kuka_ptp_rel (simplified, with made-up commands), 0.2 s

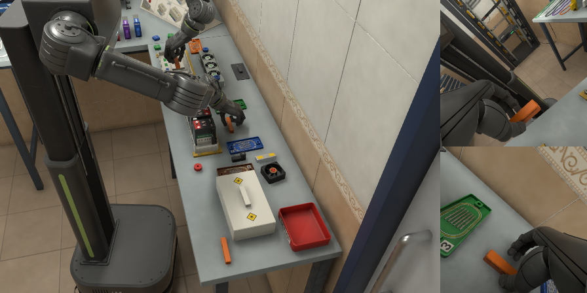R joints 66 3 -117 80 25 -59 99, 474 79 918, 0 0 -100, 98 20 0, 31, tips 13 18 105, 20 61 105, 5 61 106, -8 34 55, -18 33 50. L joints 97 61 -124 127 113 -75 -111, 271 224 1087, 0 0 -100, 97 26 0, 12, tips 13 -27 105, 20 -52 105, 5 -52 105, -8 -34 51, -18 -34 46. Torso joints 928. Base. Camera 452 -1049 1886, -1 72 -69, 100 2 1

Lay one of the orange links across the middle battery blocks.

R: PTP_REL {A1 -0.10, A2 -0.04, A3 -0.03, A4 -0.17, A5 -0.07, A6 0.10, A7 0.01}
R: GRIP(26.0)
R: SET_thumb({thumb_x 0.0, thumb_y 3.5, thumb_z 0.0})
R: SET_index({index_x 0.0, index_y -3.7, index_z 0.0})
R: SET_middle({middle_x 0.0, middle_y -4.2, middle_z -0.1})
L: GRIP(0.0)
L: SET_little({little_x -0.1, little_y 0.0, little_z 1.4})
